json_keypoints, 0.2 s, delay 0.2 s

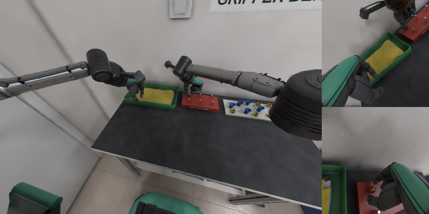R 666 -3 49, -1 -1 -100, 81 -58 0, 16, tips 15 26 124, 15 70 126, 6 43 74, -10 40 66, -22 39 59. L 493 217 129, 0 0 -100, -99 12 0, 12, tips 15 -27 124, 15 -66 126, 6 -43 74, -10 -40 66, -21 -39 60. Base. Head 14 35. Camera 173 22 446, 65 20 -73, 24 -97 -5
{"right": {"points": [667.0, -1.9, 169.4, 651.3, 7.8, 49.5, 680.5, -13.0, 49.3], "thumb": [15.1, 25.6, 124.5], "index": [15.0, 69.5, 125.5], "middle": [6.1, 43.3, 74.0], "ring": [-9.9, 40.3, 66.2], "little": [-21.7, 39.5, 59.4]}, "left": {"points": [493.4, 216.5, 249.0, 477.0, 218.8, 129.1, 509.0, 214.8, 129.0], "thumb": [15.0, -27.5, 124.3], "index": [15.1, -66.1, 125.6], "middle": [6.4, -43.3, 74.1], "ring": [-9.8, -40.1, 66.0], "little": [-21.1, -39.1, 59.7]}, "base": [0.0, 0.0, 0.000], "head": [0.248, 0.619]}

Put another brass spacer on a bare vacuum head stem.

{"right": {"points": [667.5, -2.2, 194.3, 652.1, 7.2, 74.4, 680.7, -13.3, 74.2], "thumb": [15.3, 25.5, 124.5], "index": [14.9, 67.8, 125.5], "middle": [6.0, 43.4, 74.1], "ring": [-10.0, 40.3, 65.8], "little": [-21.4, 39.5, 59.4]}, "left": {"points": [493.4, 216.5, 249.1, 476.9, 218.7, 129.2, 509.0, 214.8, 129.0], "thumb": [14.9, -27.6, 124.3], "index": [14.7, -66.6, 125.1], "middle": [6.4, -43.4, 74.3], "ring": [-9.8, -40.0, 65.4], "little": [-20.8, -39.0, 59.7]}, "base": [0.0, -0.1, 0.000]}
